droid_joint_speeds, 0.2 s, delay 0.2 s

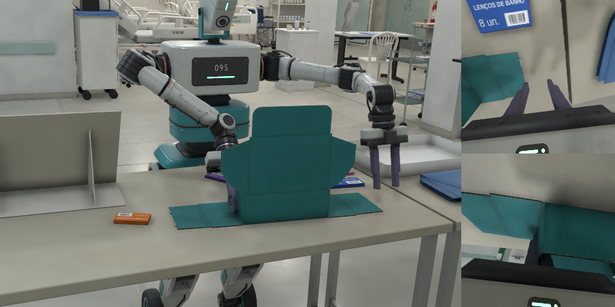R joints 103 20 -127 101 -136 61 -70, 608 -117 26, 70 -8 -71, 11 99 0, 3. L joints 88 38 -88 59 -98 80 -165, 648 335 60, 21 3 -98, 11 99 6, 50. Torso joints 295. Base. Camera 1892 -666 607, -89 36 -29, 37 93 3

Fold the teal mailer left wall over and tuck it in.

[0.00, 0.00, 0.00, 0.00, 0.00, 0.00, 0.00, 1.00, -0.18, -0.01, -0.03, -0.02, -0.05, -0.19, 0.01, 0.61, 0.000, 0.000, 0.000, 0.00]
